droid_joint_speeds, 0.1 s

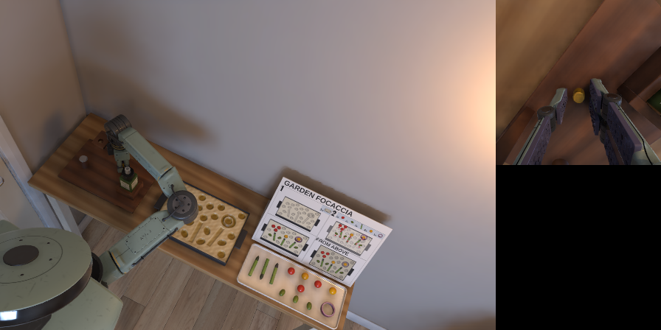R joints 25 103 -85 102 -76 92 121, 667 229 33, 0 0 -100, -69 -73 0, 29. Torso joints 618. Base. Camera 95 -355 1397, 54 11 -84, 49 -85 20

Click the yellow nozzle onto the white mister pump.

[0.00, 0.00, 0.00, 0.00, 0.00, 0.00, 0.00, 1.00, 0.000, 0.000, 0.000, 0.00]
